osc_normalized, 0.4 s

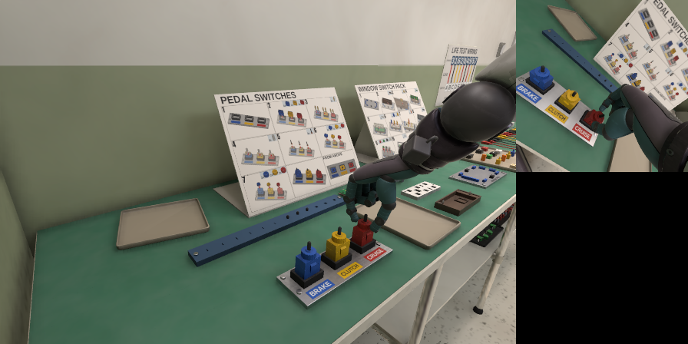R 335 -282 66, 0 1 -100, 96 -27 0, 13, tips 17 28 125, 15 68 125, 7 45 69, -10 42 62, -22 41 57. Base. Camera 265 191 330, 50 -78 -36, -84 -54 0

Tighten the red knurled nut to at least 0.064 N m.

[0.000, 0.000, 0.000, 0.000, 0.000, 0.000, 0.91, -0.093, 0.053, -0.001, 0.088, -0.051, -0.002, 0.000, 0.000, 0.000, 0.000, 0.000, 0.000, 0.000, 0.000, 0.000, 0.000, 0.000, 0.000]
